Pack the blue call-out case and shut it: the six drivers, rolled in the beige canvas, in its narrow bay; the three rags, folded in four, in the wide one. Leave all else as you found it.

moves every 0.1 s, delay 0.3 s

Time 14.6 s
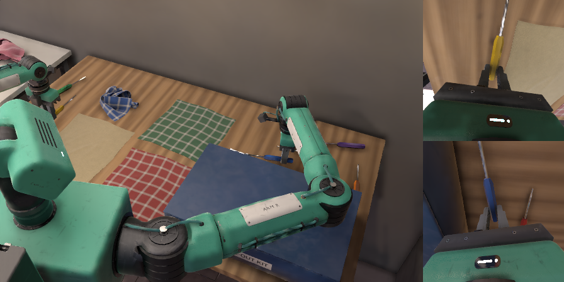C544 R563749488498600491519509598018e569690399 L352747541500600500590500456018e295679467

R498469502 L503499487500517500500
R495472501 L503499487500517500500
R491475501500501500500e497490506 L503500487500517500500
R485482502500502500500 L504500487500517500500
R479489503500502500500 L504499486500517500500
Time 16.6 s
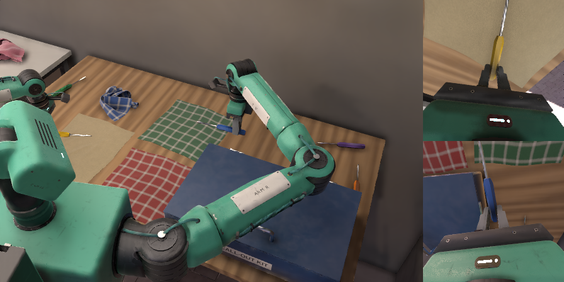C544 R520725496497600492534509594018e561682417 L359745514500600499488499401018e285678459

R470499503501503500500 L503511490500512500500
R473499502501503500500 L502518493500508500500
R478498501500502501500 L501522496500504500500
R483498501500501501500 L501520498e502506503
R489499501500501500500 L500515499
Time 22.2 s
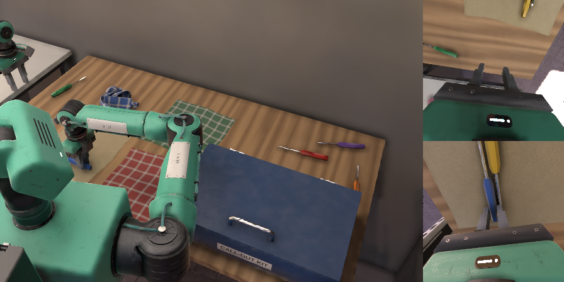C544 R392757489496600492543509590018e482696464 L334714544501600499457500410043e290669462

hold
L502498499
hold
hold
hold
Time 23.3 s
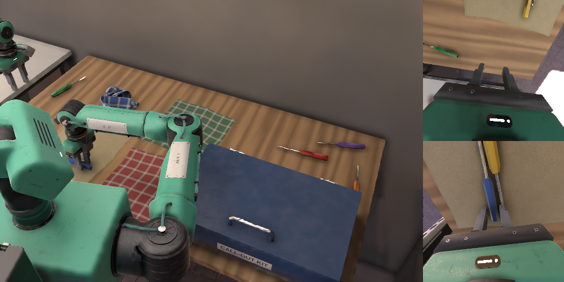C544 R392758489496600492543509590028e482696464 L334714544501600500457500410043e290669462

R501496499 L501495499
R501489499e498493500 L501489499e502492502
R501481499e498484500 L501481498e502482502
R501475498e498479500 L501474498e502478502
R501472498e498478500 L501472498e503479502
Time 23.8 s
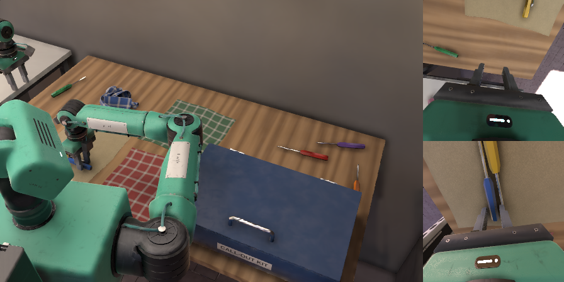C544 R392757489496600492543509590028e482696464 L334713544501600500457500410043e290669462

R500473499e498480500 L501474499e503480502
R500478499e498483500 L501478499e502483502
R501482499e498484500 L501480499e502483502
R501487499e498487500 L501486499e501485502
hold
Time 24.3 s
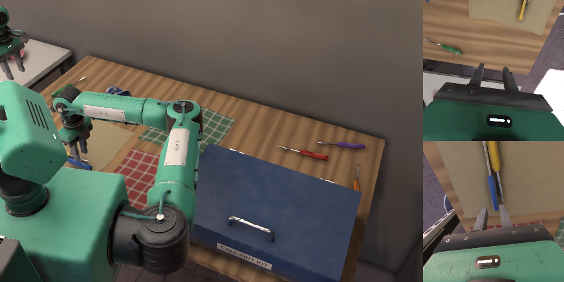C544 R392744488496600492543509590028e482684464 L334700544501600500457500410043e291657462

hold
hold
hold
hold
R508495499 L501498499500499500500
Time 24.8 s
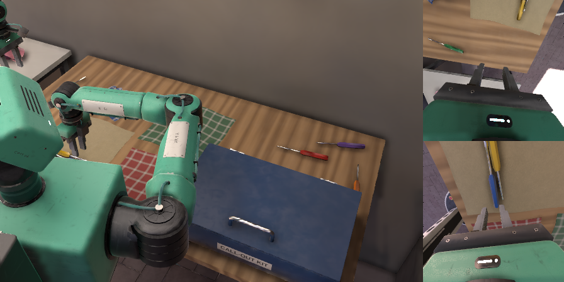C544 R392740488496600492543509590028e482678464 L334697544501600500457500410043e290651462

R515492500 L501500500500497500500
R523489501 L501501501500496501500
R528487501500500500503 L501502501500495501500
R535484502 L501503502500493500500
R541481502 L501504503501491500500
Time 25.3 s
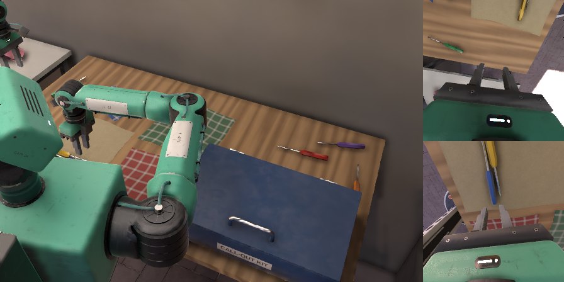C544 R396738489496600492543509590028e485677463 L334697545501600500460500409043e291651462

R544480502 L501504503501491500500
R544480502500500500503 L502504502500492500500
R543481502 L502504503500492500500
R544482502 L501505503500491500500
R544482502 L500505503500491500500
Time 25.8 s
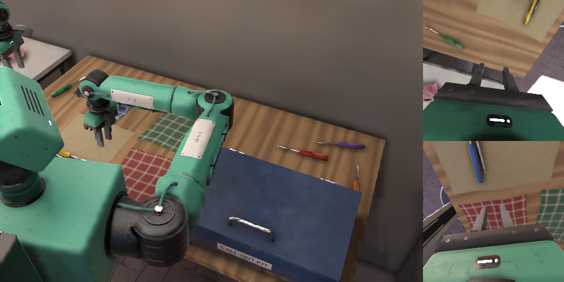C544 R417730490496600492543509590034e503673460 L334700547500600500473500404043e292652463

R544484501500500499503 L501505503500491500500
R545487499 L502504503500492500500
R546491496500499500500 L502504503500492500500
R546494494 L501504503500491500500
R546497493501499499500 L501505503500491501500
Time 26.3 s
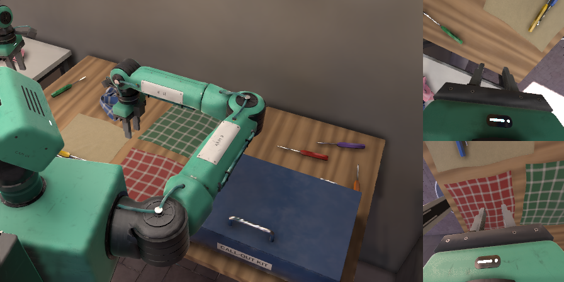C544 R441721491497600493543508590037e523668452 L335704549500600500489500401043e293654465

R546498493501499499500 L501505503500492501500
R547498492 L501505503501492500500e506501505
R547498492500499500500 L501504503501491500500
R547499492501499499503 L501503503500491500500
R546499492501499499500e526500471 L501505503500492500500
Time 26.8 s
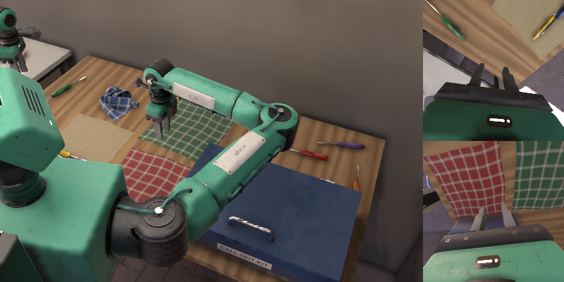C544 R466720488497600494541507591037e542668439 L335708551500600499505499400043e295655466

R546499493e524500471 L501505503500492500500
R546499493500499500500e522501470 L501504503500491500500
R547499492e521502469 L500505503500491500500
R546498492501499499500 L501505503500492500500
R546497492 L501505503500492500500
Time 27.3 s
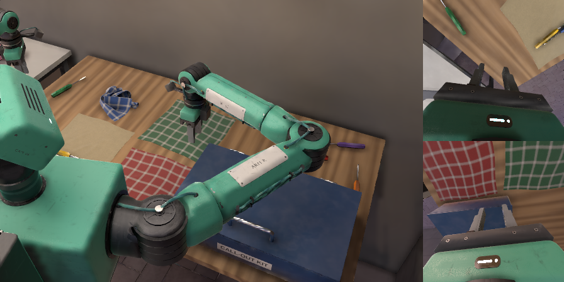C544 R491720483497600495540506592040e557668422 L335711554500600500522500402043e297655468

R546498492501499499500 L501505503500491500500
R546499493 L500505503500491500500
R546499493501499500500 L500504503501492500500
R546498492 L500505503501492500500
R546498492501499499500 L500505503500491500500
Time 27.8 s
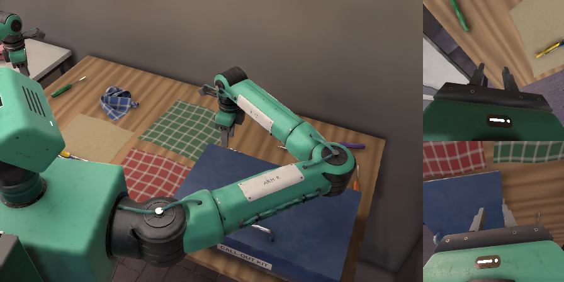C544 R516720479498600496538504592040e567669405 L336715556500600499538499407043e299657470

R546498492501498499503e506499479 L500505504500491500500
R546499492e505499480 L500505504500492500500
R545499492e504499483 L500505503500492500500
R545498492501499499500 L500505503500491500500
R546497493 L500505503500491500500
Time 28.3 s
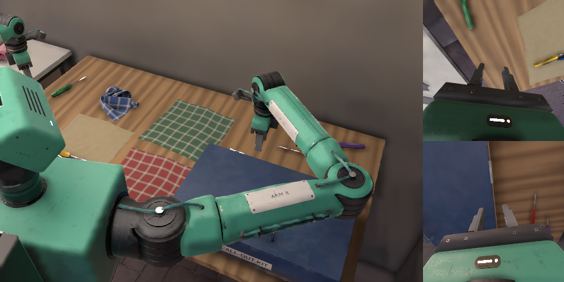C544 R542719475498600498536503593043e572669389 L336718559500600500552500415043e301659471

R545498493501499499500 L500505503500492500500
R545499493 L500505503500492500500
R545499492501499499500 L500505503500491500500
R544498492 L500505503500491500500
R539498493 L500504503500493500500
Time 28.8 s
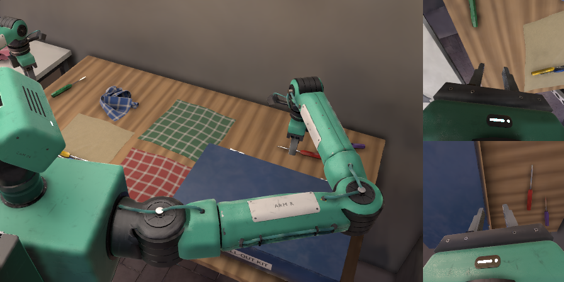C544 R567720471499600499534501594043e575669379 L337722561500600499565500424043e304661473

R532498494501499500500 L499504502500494500500
R524498496 L500503501501495500500e505502503
R517497497 L499501500501497500500
R508497498500500499500 L499499500500499500500
R502498498
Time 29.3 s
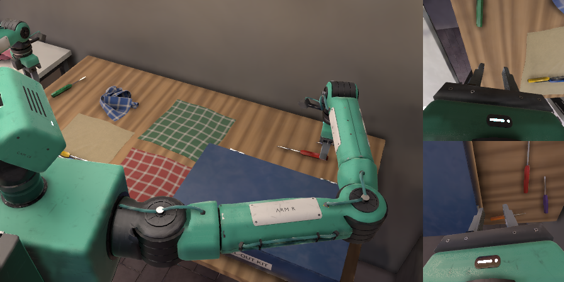C544 R588720467499600500533500594043e575670375 L337725563500600499575500434043e307663474

hold
R499498499
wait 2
R498497500 L498499498
L497499498
hold
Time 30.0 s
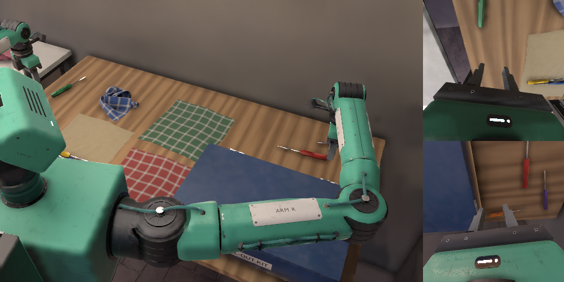C544 R592720466500600500533500594043e575670374 L337726563499600500576500435043e307663475

R498498499
hold
hold
B502500500
B510500500
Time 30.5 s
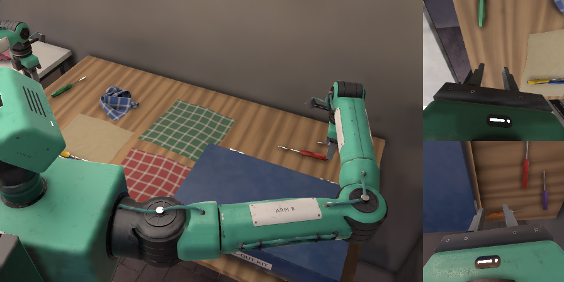C544 R591720467500600500533500595043e575670375 L336726563499600500576500435043e307663474

B523500500
B535500500
B543500500
B546500500
B545500500
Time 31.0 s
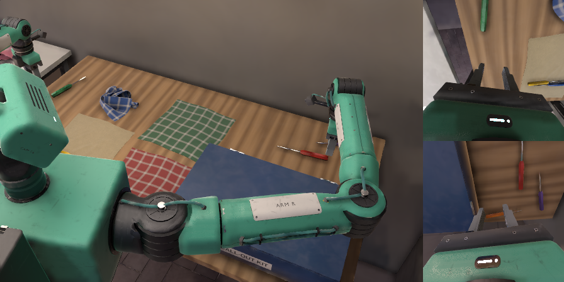C544 R592719472500600501533499594043e576670379 L337725569500600500576500435043e308663479

B540500500
B530500500
B518500501
hold
hold
